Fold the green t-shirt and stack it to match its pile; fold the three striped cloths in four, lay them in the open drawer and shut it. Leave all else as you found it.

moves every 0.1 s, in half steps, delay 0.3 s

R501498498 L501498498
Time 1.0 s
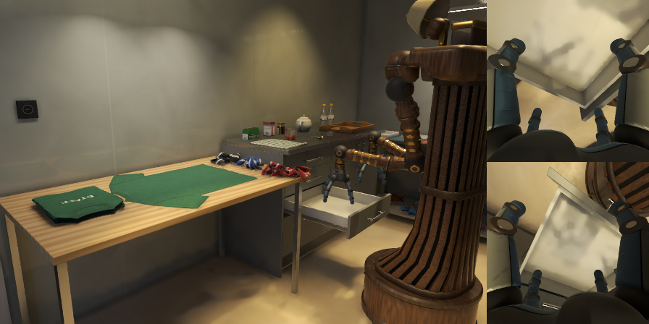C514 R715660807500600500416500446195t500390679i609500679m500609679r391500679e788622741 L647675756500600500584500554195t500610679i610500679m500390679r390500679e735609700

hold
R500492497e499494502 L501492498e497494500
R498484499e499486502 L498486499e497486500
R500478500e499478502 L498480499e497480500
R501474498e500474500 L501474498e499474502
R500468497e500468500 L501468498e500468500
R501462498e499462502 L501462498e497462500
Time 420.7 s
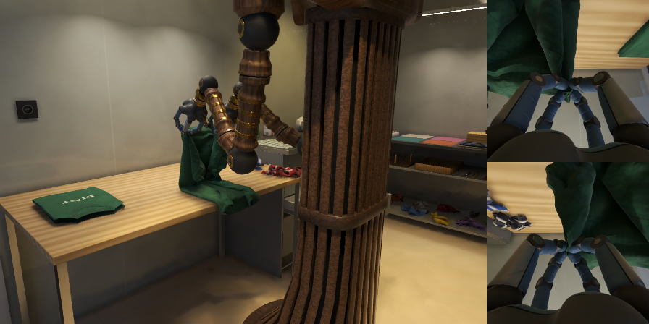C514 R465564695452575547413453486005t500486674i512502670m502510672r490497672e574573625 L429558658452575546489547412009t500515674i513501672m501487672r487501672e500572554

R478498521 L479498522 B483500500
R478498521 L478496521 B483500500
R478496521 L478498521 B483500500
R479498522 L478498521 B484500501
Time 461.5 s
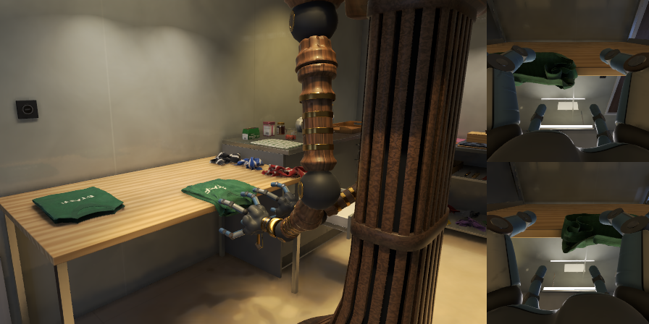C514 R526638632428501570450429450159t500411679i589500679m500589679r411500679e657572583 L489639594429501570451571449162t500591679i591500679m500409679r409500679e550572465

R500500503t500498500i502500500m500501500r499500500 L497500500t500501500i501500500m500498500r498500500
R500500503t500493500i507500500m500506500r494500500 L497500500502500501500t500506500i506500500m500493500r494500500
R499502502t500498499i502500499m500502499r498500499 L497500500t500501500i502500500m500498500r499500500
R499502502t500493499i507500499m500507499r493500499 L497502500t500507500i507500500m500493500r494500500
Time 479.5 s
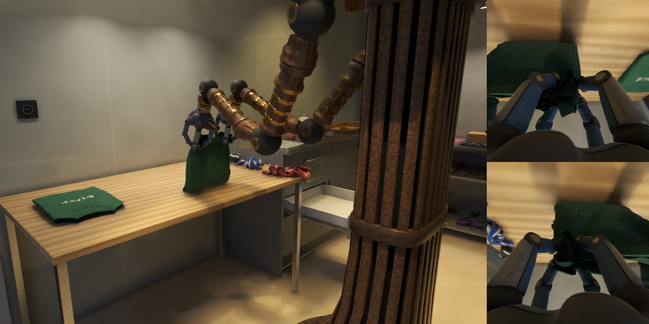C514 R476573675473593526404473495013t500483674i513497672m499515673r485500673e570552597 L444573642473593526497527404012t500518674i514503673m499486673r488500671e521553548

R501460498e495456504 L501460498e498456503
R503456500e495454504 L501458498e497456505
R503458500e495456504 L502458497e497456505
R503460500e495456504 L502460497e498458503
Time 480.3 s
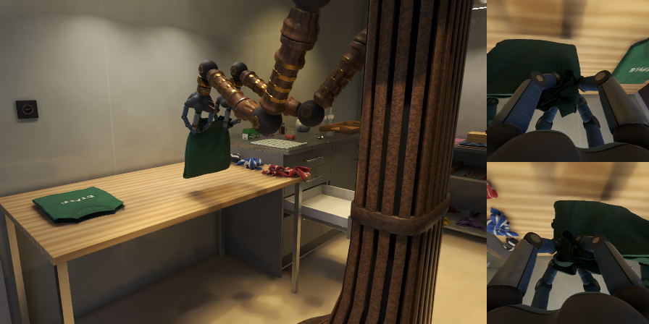C514 R476554675473593526404473495013t500483674i513497672m499515673r485500673e570533597 L444554642473593526497527404012t500518674i514503673m499486673r488500671e521535549

R503478500e499466502 L502478497e499468502
hold
L501498498
hold
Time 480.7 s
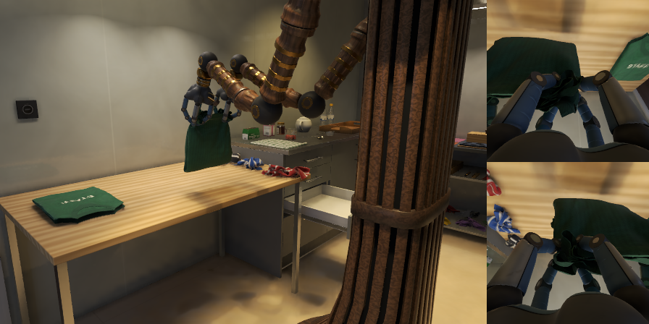C514 R476546675473593526404473495013t500483674i513497672m499515673r485500673e570524597 L444546642473593526497527404012t500518674i514503673m499486673r488500671e521526548

hold
hold
hold
hold
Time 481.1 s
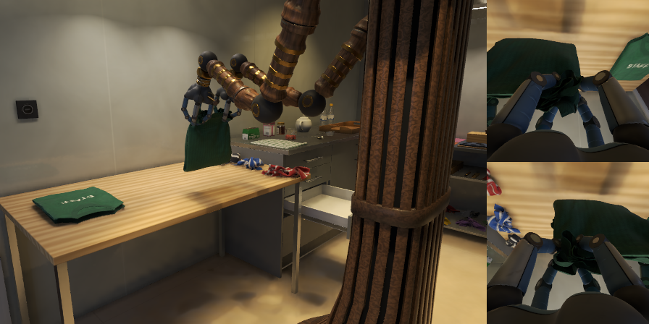C514 R476546675473593526404473495013t500483674i513497672m499515673r485500673e570523597 L444546642473593526497527404012t500518674i514503673m499486673r488500671e522524548

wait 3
B501502500
B503506500
B507512500
B511518500
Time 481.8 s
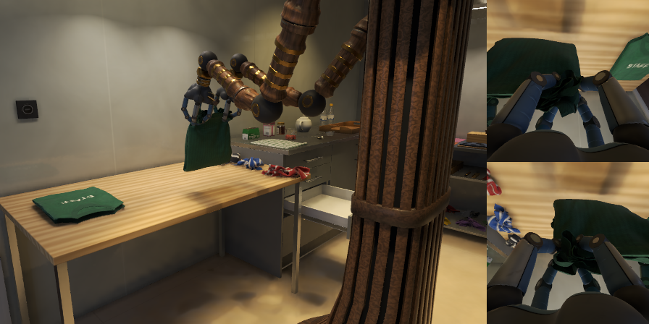C514 R476546675473593526404473495013t500483674i513497672m499515673r485500673e570523597 L444546642473593526497527404012t500518674i514503673m499486673r488500671e522524548

B514523500
B517529500
B520534500
B523539499
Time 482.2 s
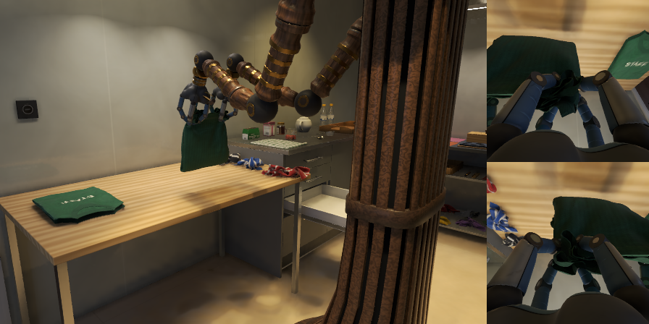C514 R470546674473593526404473495013t500483674i513497672m499515673r485500673e565523596 L438546640473593526497526404012t500518674i514503673m499486673r488500671e516524547

B525543499
B528546500
B530550500
B532553499
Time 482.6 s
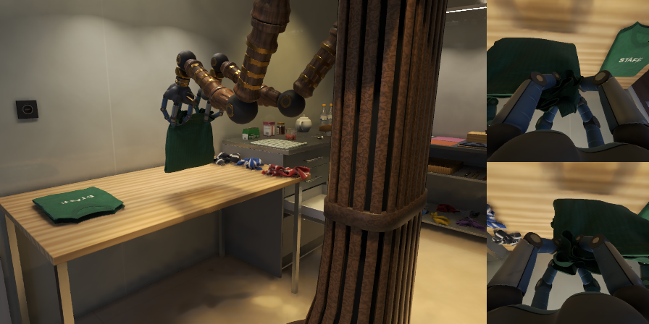C514 R452546669473593526404473495013t500483674i513497672m499515673r485500673e548523591 L420546636473593526497527404012t500518674i514503673m499486673r488500671e500524542

B533556499
B534558500
B535560500
B536560500
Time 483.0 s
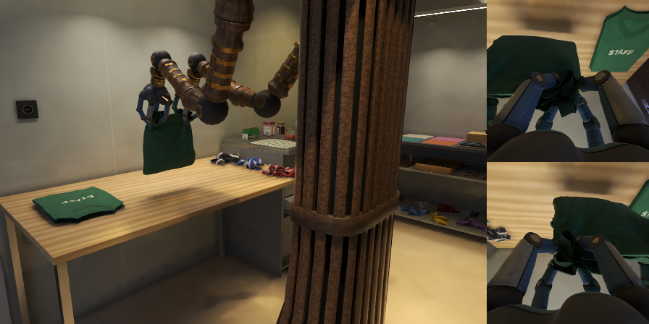C514 R426546662473593526404473496013t500483674i513497672m499515673r485500673e523523584 L394546629473593526497527404012t500518674i514503673m499486673r488500671e475524536

B536560499
B536560499
B535560500
B534559500
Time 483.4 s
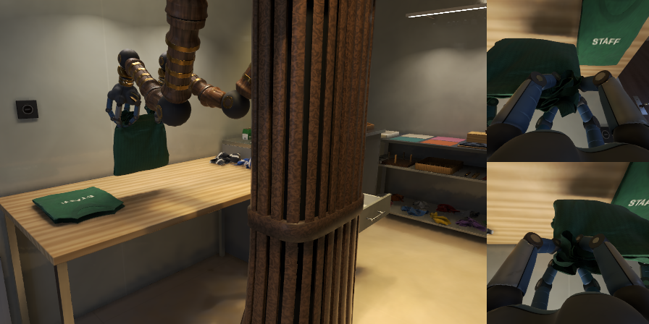C514 R400546655473593526404473496013t500483674i513497672m499515673r485500673e494523576 L368546621473593526497527404012t500518674i514503673m499486673r488500671e445524527

B533557499
B532554499
B531551500
B528547500
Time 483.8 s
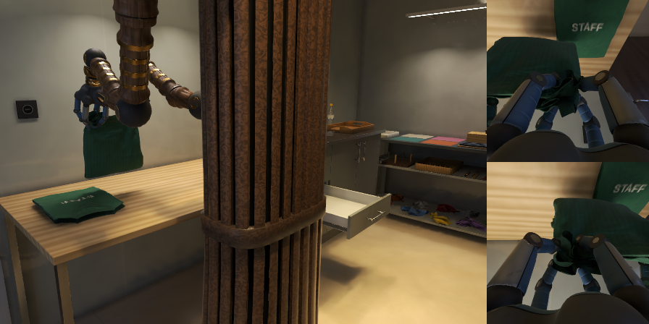C514 R366546646473593526404473496013t500483674i513497672m499515673r485500673e464523568 L334546613474593526497527404012t500518674i514503673m499486673r488500671e415524519

B526543500
B523539500
B521535500
B518530499
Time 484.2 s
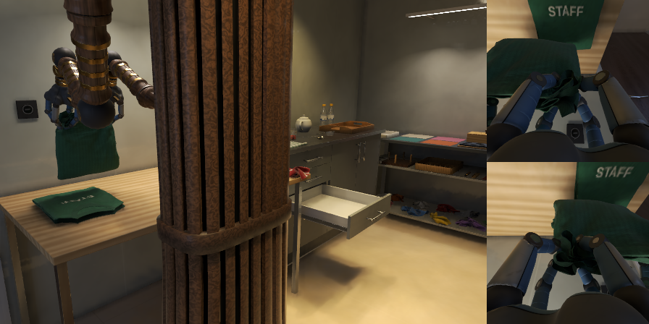C514 R341546639473593526404474496013t500483674i513497672m499515673r485500673e438523561 L309546606474593527497527404012t500518674i514503673m499486673r488500671e389524512

B514524499
B511519500
B508513500
B504507500
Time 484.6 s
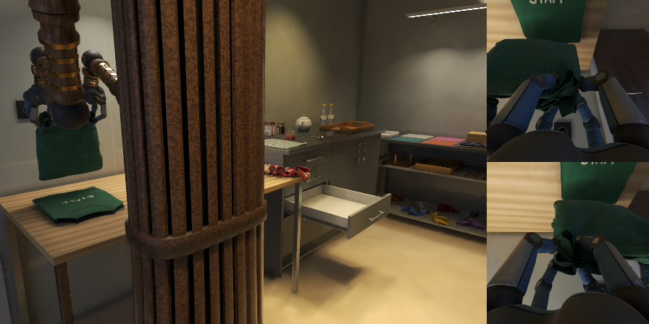C514 R325546635473593527404474496013t500483674i513497672m499515673r485500673e420523556 L293546602474593527497527404012t500518674i514503673m499486673r488500671e371524508

hold
hold
hold
hold
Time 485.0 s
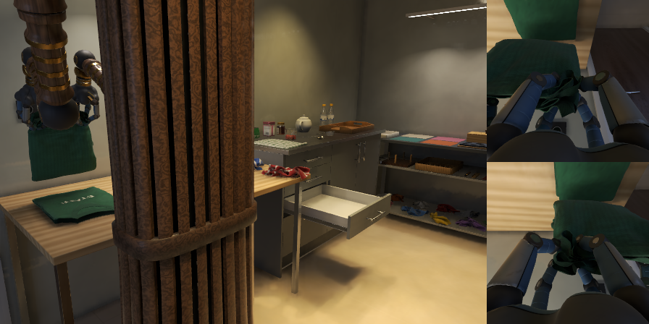C514 R319546633473593526404474496013t500483674i513497672m499515673r485500673e413523554 L287546600474593527497527404012t500518674i514503673m499486673r488500671e364524506

hold
hold
hold
hold
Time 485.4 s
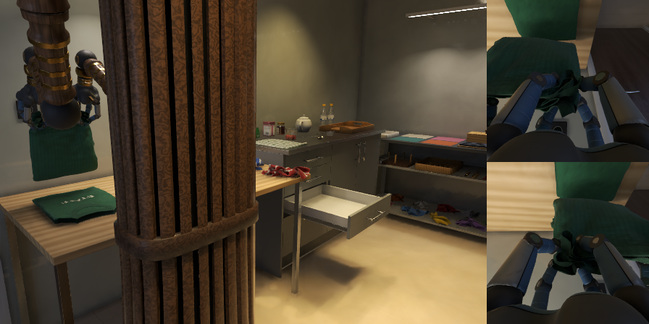C514 R320546633473593526404473496013t500483674i513497672m499515673r485500673e413523554 L288546601473593526497527404012t500518674i514503673m499486673r488500671e364524506

hold
hold
hold
hold
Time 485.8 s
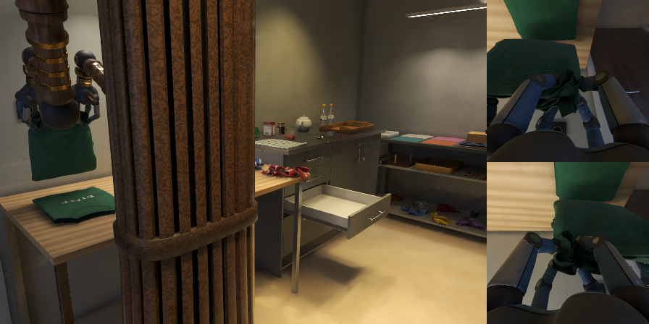C514 R320546633473593526404473496013t500483674i513497672m499515673r485500673e413523554 L287546600474593527497527404012t500518674i514503673m499486673r488500671e364524506

R501498498
hold
hold
hold
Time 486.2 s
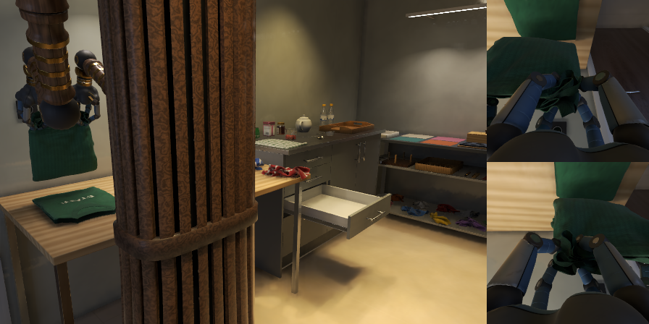C514 R320546633473593526404473496013t500483674i513497672m499515673r485500673e413523554 L288546600474593526497527404012t500518674i514503673m499486673r488500671e364524506

hold
hold
hold
hold
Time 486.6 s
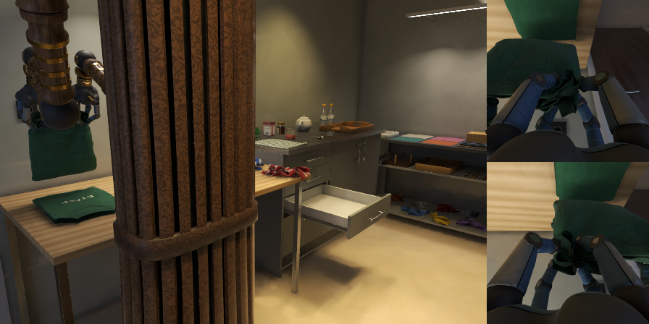C514 R320546633473593526404473496013t500483674i513497672m499515673r485500673e413523554 L288546600474593527497527404012t500518674i514503673m499486673r488500671e364524506

hold
hold
hold
hold
hold
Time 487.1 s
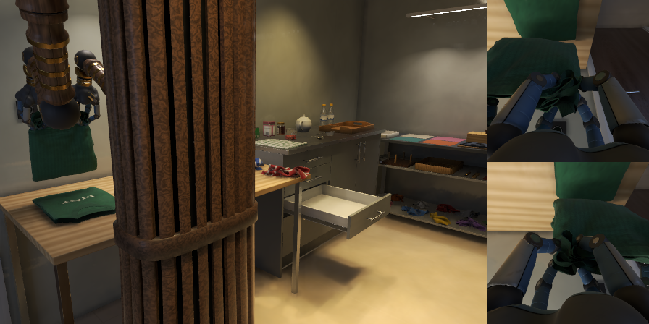C514 R320546633473593526404473496013t500483674i513497672m499515673r485500673e413523554 L288546600474593527497527404012t500518674i514503673m499486673r488500671e364524506

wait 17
R498514503 L496514502
R490530507 L490530507
R487536511500498500500 L487536508500498500500
R489534509 L487534508
R495530504 L493530503
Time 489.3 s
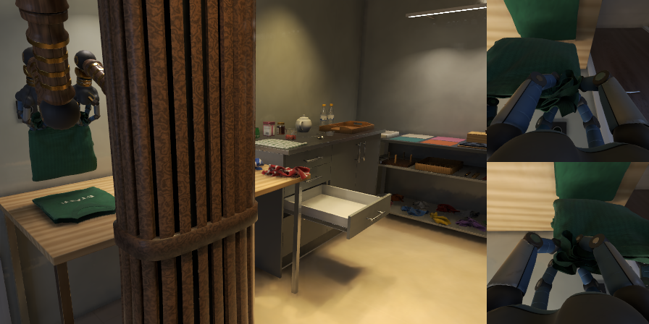C514 R319547634473593526404473496013t500483674i513497672m499515673r485500673e413523555 L287547601473593527497527404012t500518674i514503673m499486673r488500671e364524506

R500526500 L501524498
R504522498 L502522497
R504522498 L502524497
R504524498 L502524497
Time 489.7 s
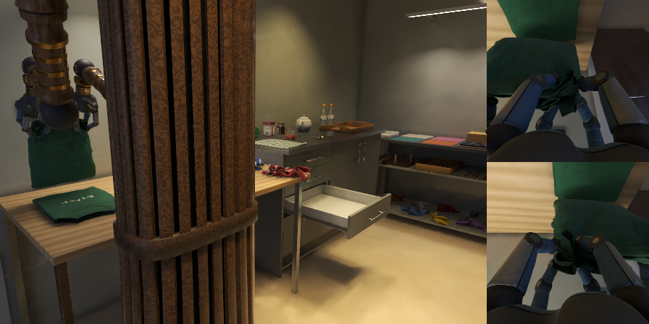C514 R316555636473593526404474495013t500483674i513497672m499515673r485500673e413523555 L284555603474593526498526404012t500518674i514503673m499486673r488500671e363524506

R501522498 L501522498
R501512498 L501512498
L501502498
hold
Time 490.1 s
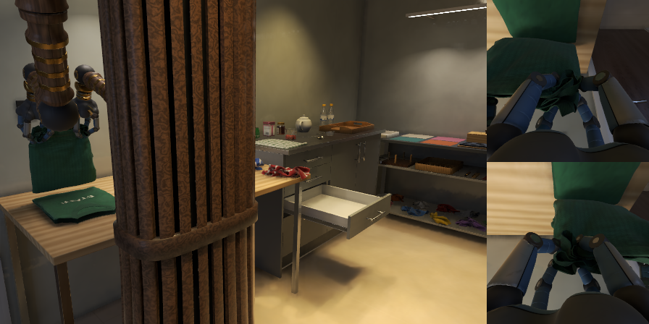C514 R317560636473593526404474495013t500483674i513497672m499515673r485500673e415524555 L284560603473593526498527404012t500518674i514503673m499486673r488500671e364525504

hold
R503498500
hold
hold
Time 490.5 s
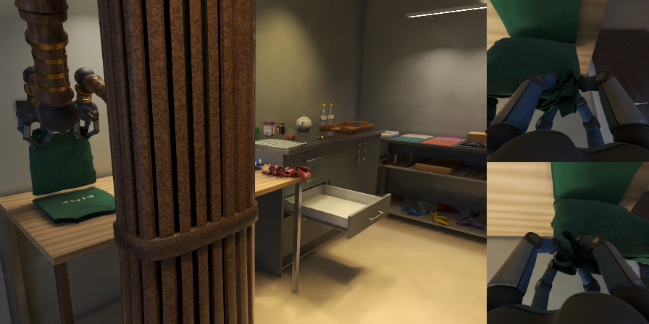C514 R316563636473593526404473495013t500483674i513497672m499515673r485500673e416524555 L284563603473593526498527404012t500518674i514503673m499486673r488500671e364526503

hold
hold
hold
hold
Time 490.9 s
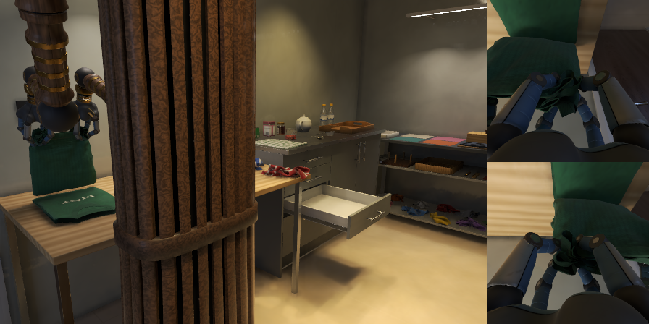C514 R316563636473593526404473495013t500483674i513497672m499515673r485500673e416524555 L284563603473593526498527404012t500518674i514503673m499486673r488500671e364526503

hold
hold
R503508500 L502508497
R504518498 L502518497
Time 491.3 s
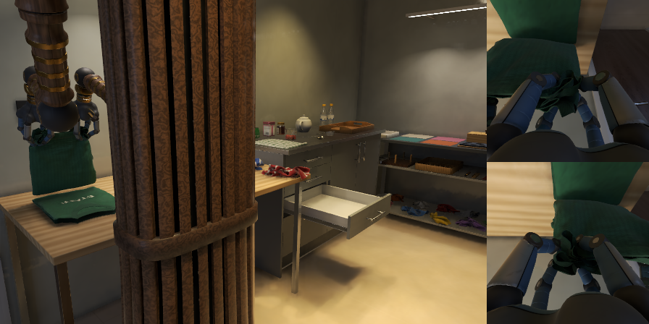C514 R316563636473593526404473495013t500483674i513497672m499515673r485500673e416524555 L284563603473593526498527404012t500518674i514503673m499486673r488500671e364526503

R504522498 L502522497
R502520497 L502520497
R509516491502500501500 L509516491500500503500
R514514488503500502500 L512514486502500504500
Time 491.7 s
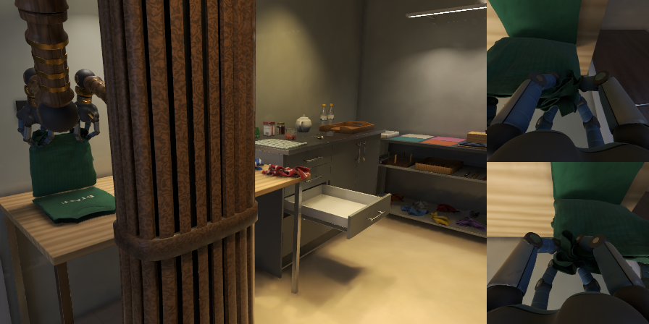C514 R317565636473593526404473495013t500483674i513497672m499515673r485500673e416525555 L284565603473593526498527404012t500518674i514503673m499486673r488500671e364526503

R516512484502500504500 L516512484505500503500
R516512484502500504500 L516512484505500503500
R516514487505500503500 L513514485
R516512487505500503500 L513514485503500502500
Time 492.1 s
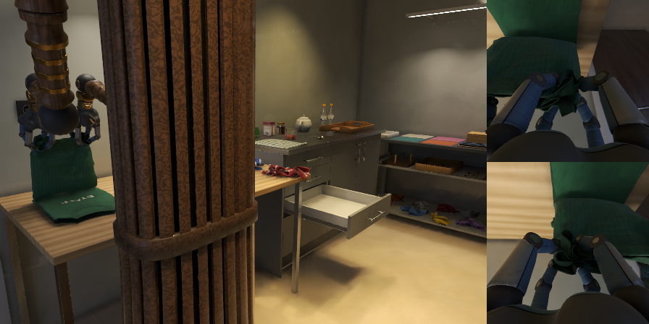C514 R318570634472592527404473495013t500483674i513497672m499515673r485500673e419527554 L286570601472592527497527404012t500518674i514503673m499486673r488500671e366528500

R516514484502500504500 L516514484504500505500
R518514481502500504500 L518514481504500505500
R521514481505500503500 L519514479505500503500
R521516481505500503500 L521514481505500503500
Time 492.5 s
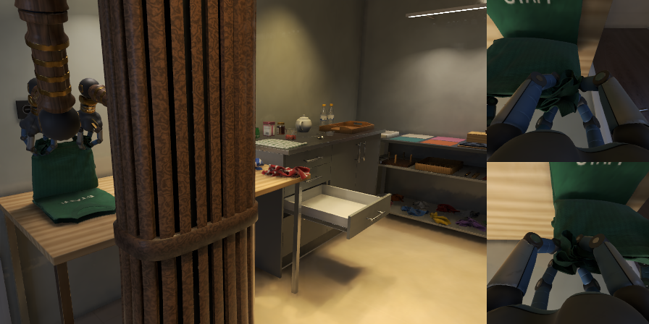C514 R321573632470591530405470494013t500483674i513497672m499515673r485500673e426530551 L289573598470591529497530405012t500518674i514503673m499486673r488500671e369531494

R520514482504500505500 L521514481504500505500
R520514482504500505500 L519516479504500505500
R521516481505498503500 L519516479
R520514482503498502500 L517512483503500502500
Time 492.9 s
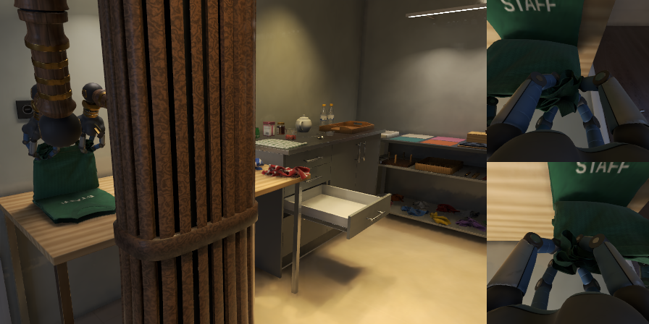C514 R324576628468589532406468494013t500483674i513497672m499515673r485500673e433534548 L292576595467589532496532405012t500518674i514503673m499486673r488500671e373535487

R511506491 L511508488503500502500
R505502496
hold
hold
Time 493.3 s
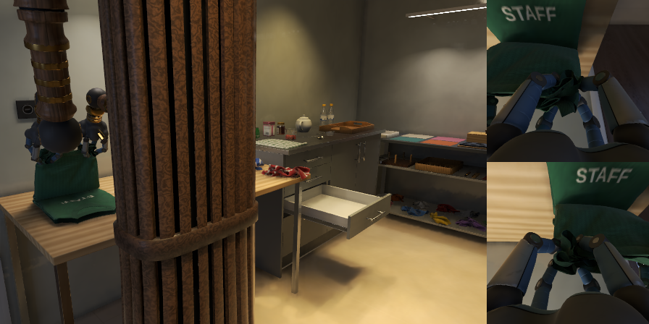C514 R329580624464587535407465492013t500483674i513497672m499515673r485500673e442537546 L296580591465587534495535406012t500518674i514503673m499486673r488500671e376537479

R503498500502500501500
hold
hold
hold
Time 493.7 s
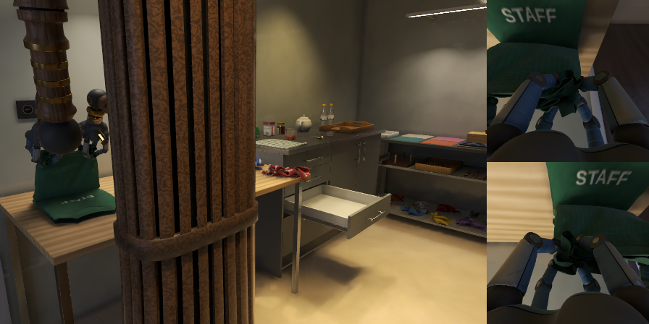C514 R329581624464587534407465492013t500483674i513497672m499515673r485500673e442537545 L297580591464587535495536407012t500518674i514503673m499486673r488500671e377538478

R501498498
hold
hold
hold
